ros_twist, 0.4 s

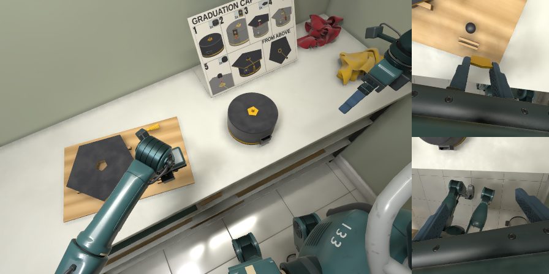R 394 -193 251, 1 25 -97, 39 -89 -23, 110. L 407 333 115, 19 3 -98, 11 -99 -1, 33. Base. Camera 139 246 754, 47 -7 -88, -28 -96 -7

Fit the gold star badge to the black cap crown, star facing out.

right_twist: {linear: {x: 0.000, y: 0.000, z: 0.000}, angular: {x: 0.00, y: 0.00, z: 0.00}}
right_gripper: {position: 0.110}
left_twist: {linear: {x: 0.019, y: -0.029, z: 0.032}, angular: {x: 0.00, y: 0.00, z: -0.16}}
left_gripper: {position: 0.022}
cmd_vel: {linear: {x: 0.000, y: 0.000}, angular: {z: 0.000}}
